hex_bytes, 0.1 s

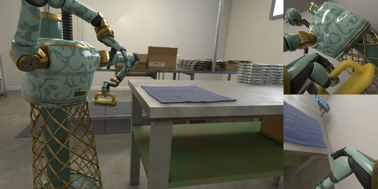R -89 51 678, 0 100 0, 83 0 -57, 81, tips 13 -10 103, 18 89 104, 3 90 105. L -219 238 1046, -17 75 -64, 20 66 72, 17, tips 12 -20 104, 18 -49 105, 3 -50 104. Camera 969, 1 22 98, 100 -4 0

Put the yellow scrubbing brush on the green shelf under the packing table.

800800800800800800000800800800800800800800800800800800800800800800F8B800800800800800800800800800
